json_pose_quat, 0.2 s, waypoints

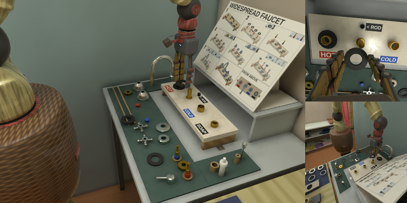R 602 246 138, -1 -1 -100, 36 -93 1, 55. Camera 398 -597 599, 8 83 -55, 100 -10 -1
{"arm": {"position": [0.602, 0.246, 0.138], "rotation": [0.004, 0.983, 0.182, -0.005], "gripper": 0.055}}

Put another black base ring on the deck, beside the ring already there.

{"arm": {"position": [0.633, 0.242, 0.124], "rotation": [0.005, 0.993, 0.120, -0.005], "gripper": 0.050}}
